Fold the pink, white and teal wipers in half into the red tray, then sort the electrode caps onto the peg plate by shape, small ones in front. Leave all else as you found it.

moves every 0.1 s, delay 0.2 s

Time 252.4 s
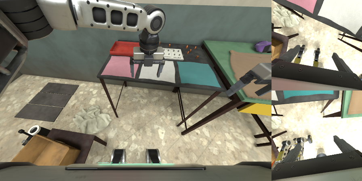C552 R609569305500600500600500502110e630501238 L512571332500600500600500500110e445505307 E500552

L470503488500516500500
L469503488500516500496e468497495
L468504488500517500500e469496493
L468504487500517500495e469499492
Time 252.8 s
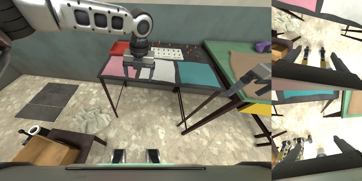C552 R609569306500600500600500502110e630501238 L500573327500600500597500476095e432505305 E500552

L468504487499517500500
L468504487499517501495
L468504487500517501500
L468504488500517500495
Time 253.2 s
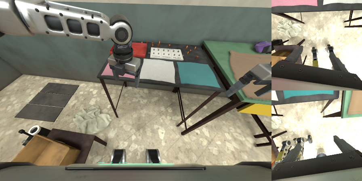C552 R609570305500600500600500502110e630501238 L486575321500600500588500453085e419506301 E500552

L468504488500517500500
L468504487500517501495
L469504487500516501500e472502481
L469504488500516500495e473502479
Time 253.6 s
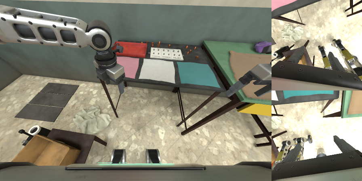C552 R609570305500600500600500502110e630501238 L475577317500600500575500434075e405508294 E500552

L468504487499517500500
L468503487499517500496
L468503488500517501500
L468504488500517501495
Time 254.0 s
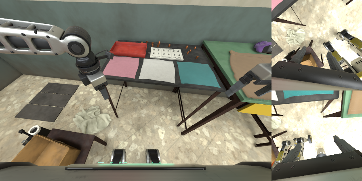C552 R609569305500600500600500502110e630501238 L460578310501600500554499416066e393509284 E500552

L468504487500517500500
L468504487500517500495
L468504487500517501500
L469504488500517501496
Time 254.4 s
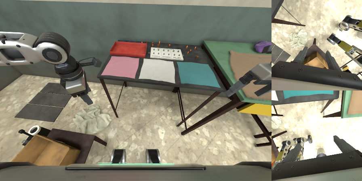C552 R609569305500600500600500502110e630501238 L446580305501600500532500405056e383514270 E500552

L470504488500516500500
L472503489500515500500
L479503491499511500500
L487502495500507501500
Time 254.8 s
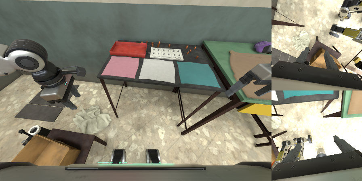C552 R609569305500600500600500502110e630501238 L435581300501600500511500401052e376518255 E500552

L493501498500504501500
L498500499500501500497
L500500500500500500497
hold
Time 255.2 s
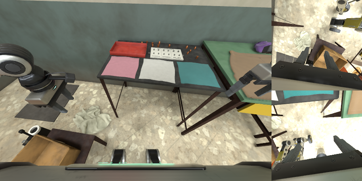C552 R609569305500600500600500502110e630501238 L430582298500600500501500400052e375520251 E500552

hold
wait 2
R499502500500500501500
R498504501500500502500
R496506501500500503500e503511501
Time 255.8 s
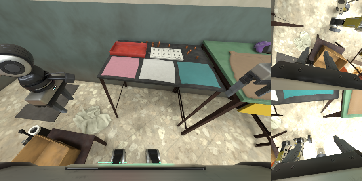C552 R608570305499600500600501502110e630501238 L430582298500600500502500400049e375520251 E500552

R494509502500500505500e504515501
R492511503501500506500e505520500
R489514504501500507500e505523501
R485516505500499509500e505526503
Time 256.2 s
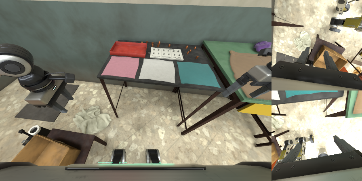C552 R606573306493600500600507502110e632507238 L430582298500600500502500400049e375520251 E500552

R481518507500498510500e504529506
R476519509500498510500e502533509
R471520510500497511500e502537513
R465519511500495512500e498539517
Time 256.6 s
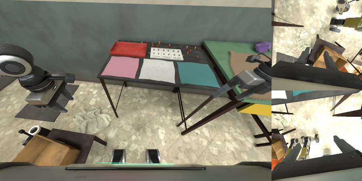C552 R597582309477597500597523504110e633520241 L430582298500600500502500400049e375520251 E500552

R459518514501493512500e495537521
R453516515501491512500e492536525
R448514515501489512500e488536529
R442511514501488511500e483535535
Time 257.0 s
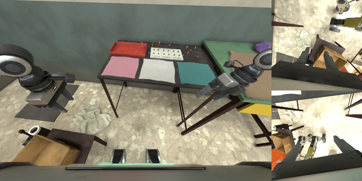C552 R578589315460592496591540515110e631536250 L430582298500600500502500400049e375520251 E500552

R437507514501486510500e479531539
R433503512501484509500e474526543
R431499509502482507500e470521544
R430495506503481505500e466516545
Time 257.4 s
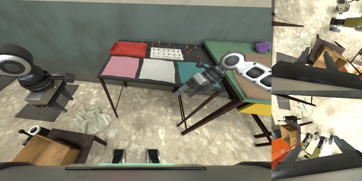C552 R551592320450585487579551534110e622550266 L430582298500600500502500400049e375520251 E500552

R429492502504480504500e463510545
R431490498505479502500e460503544
R433489494506479500500e458497542
R437488490507479499500e455492540
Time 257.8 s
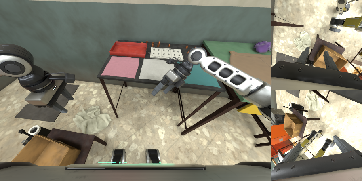C552 R525589320451584478564552556110e605554285 L430582298500600500502500400049e375520251 E500552

R441489487508479497500e454488536
R447489485509479496500e453483532
R452490482509479495500e453480527
R458492482510481493500e454478522
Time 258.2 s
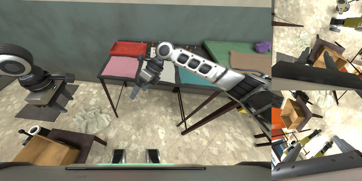C552 R500584315462589474545542579110e585549301 L430582298500600500502500400049e375520251 E500552

R463495482510482492500e455476518
R468496483510483493500e459477513
R474497484510485493500e462478509
R479498486510486492500e465478506
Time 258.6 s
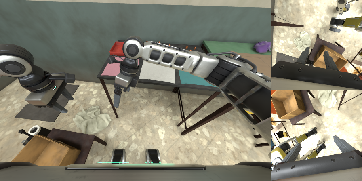C552 R482582306481596480522524595110e566540309 L430582298500600500502500400049e375520251 E500552

R482500487510488492500e466480503
R485501489509490493500e471481501
R488501491508491495500e477482500
R491501494507492495500 Le500497499
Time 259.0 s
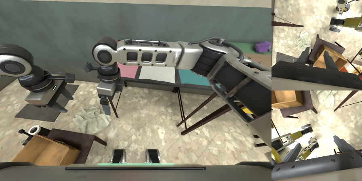C552 R476582301493599491509510599110e552531310 L430582298500600500502500400049e375520251 E500552

R493500495506494496500
R495500496504496497500
R498501498502497498500
hold
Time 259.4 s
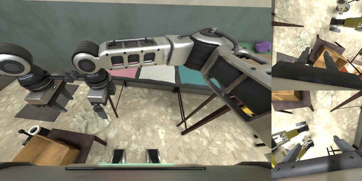C552 R472582299500600499499501600110e544526309 L430582298500600500502500400049e375519251 E500552

R500500500
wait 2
B502500500
B509500499
B519500497
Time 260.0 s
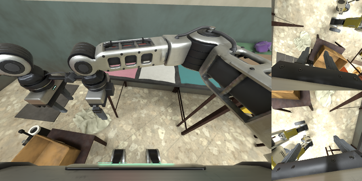C552 R472582299500600500498500600110e544526309 L430582298500600500502500400049e375519251 E500552

R500501501500500500500 B530500496
B540500494
B548500493
B555499492
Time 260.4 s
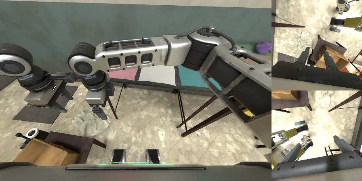C552 R472582299500600500498500600110e544526309 L430582298500600500502500400049e375519251 E500552

B561499492
B566499491
B569500491
B570500490
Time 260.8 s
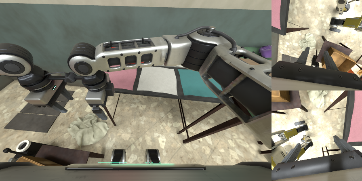C552 R472582299500600500498500600110e544526313 L430582298500600500502500400049e375519255 E500552

B569500490
B567499491
B564499491
B559499492
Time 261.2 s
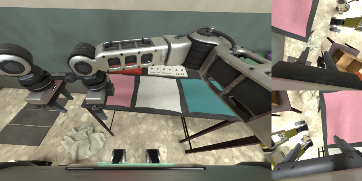C552 R472582299500600500498500600110e544526309 L430582298500600500502500400049e375519251 E500552

B553500492
B545500494
B537500495
B527500496
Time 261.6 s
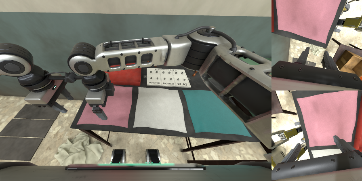C552 R472582299500600500498500600110e544526311 L430582298500600500502500400049e375519253 E500552

B517500497
hold
hold
hold
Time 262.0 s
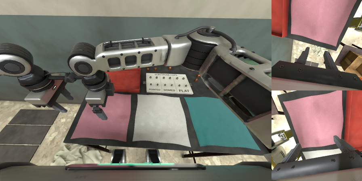C552 R472582298500600499498501600110e544526309 L430582298500600500502500400049e375519251 E500552

R502504500500500500494 L502504501 B501500500
R505509501500501500476 L505509502500501500500
R511516501 L511516503
R515523501500502500480 L515523503500502500503
